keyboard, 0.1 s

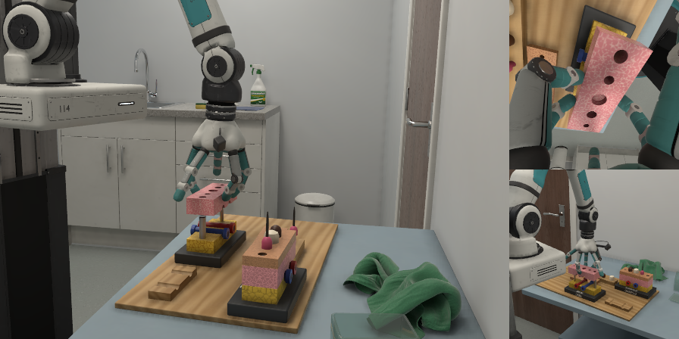R -73 252 1059, -5 100 4, -64 -6 77, 110, tips 0 -31 143, 112 -36 129, 22 34 150, -69 95 129, -33 -10 146. Camera 1170, 0 19 98, 100 -2 0

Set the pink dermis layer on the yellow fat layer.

> d1 f1 j1 x15
